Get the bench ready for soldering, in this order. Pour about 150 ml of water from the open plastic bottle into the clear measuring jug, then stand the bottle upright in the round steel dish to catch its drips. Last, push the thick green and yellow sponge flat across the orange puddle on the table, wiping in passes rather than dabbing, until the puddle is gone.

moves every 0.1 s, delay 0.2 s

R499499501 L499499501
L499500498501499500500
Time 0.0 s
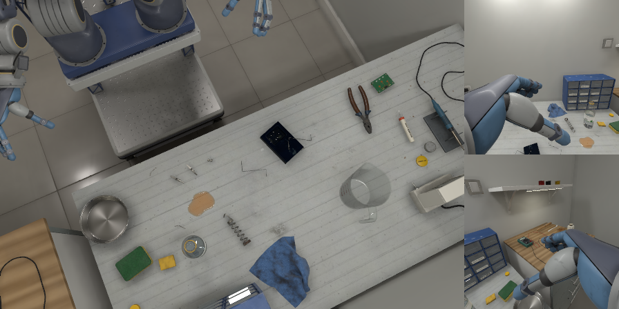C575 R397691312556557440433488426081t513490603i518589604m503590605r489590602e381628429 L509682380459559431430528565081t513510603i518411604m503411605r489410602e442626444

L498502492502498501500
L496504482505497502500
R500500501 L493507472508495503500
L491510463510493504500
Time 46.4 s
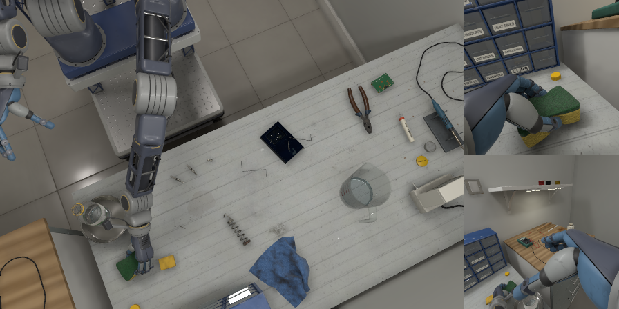C575 R397691312556557440433488426081t513490603i518589604m503590605r489590602e381628430 L431795246458576451440518578042t513489605i518435605m503434606r489432603e456712349

Lt500492499
Lt500491499i500504500
L499498501t500490499m500503499
hold
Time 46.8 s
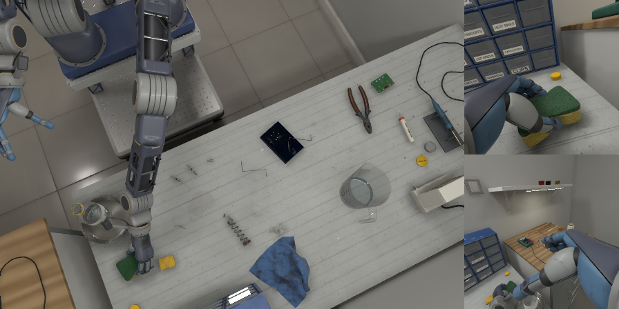C575 R397691312556557440433488426081t513490603i518589604m503590605r489590602e381628430 L431795246458576451440518578043t513489605i518435605m503434606r489432603e456712349

Lt500492499i500503499
Lt500493500i500502500
Lt500494500
Lt500495500i500501500m500502500
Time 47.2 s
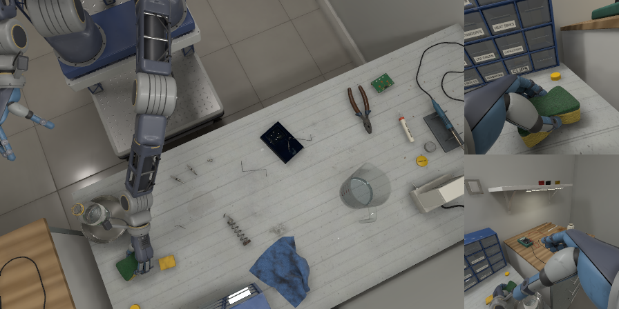C575 R397691312556557440433488426081t513490603i518589604m503590605r489590602e381628429 L431795246458576451440517578041t513488605i518435605m503434605r489432603e456712349

Lt500501501i500496501m500496501r500495500
Lt500512500i500487501m500485501r500488500
Lt500519498i500479499m500478499r500483500
Lt500518497i500483498m501480498r500483499
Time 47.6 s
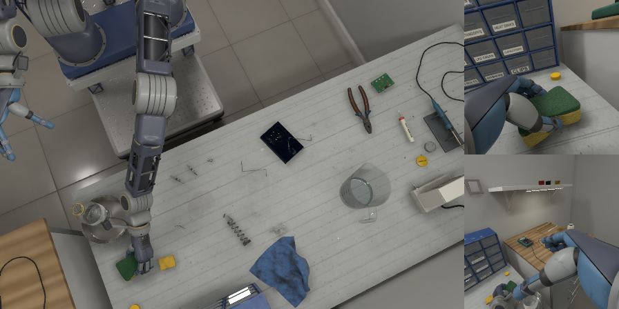C575 R397691312556557440433488426081t513490603i518589604m503590605r489590602e381628429 L431795246458576451440517578048t513492605i518432606m503431606r489429603e456712349

Li500488497m500488498
Lt500505499m500496499
Li500498499
hold
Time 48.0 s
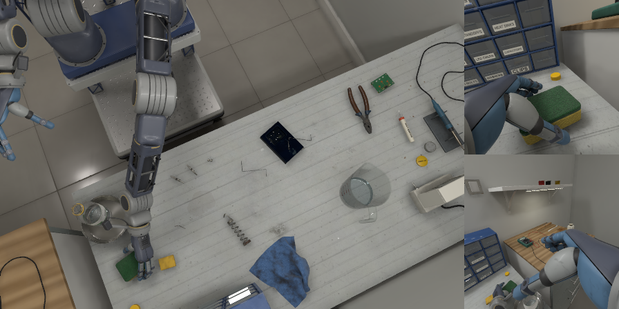C575 R397691312556557440433488426081t513490603i518589604m503590605r489590602e381628430 L431795246458576451440517578081t513510603i518412604m503410605r489411602e456712349

hold
hold
hold
hold
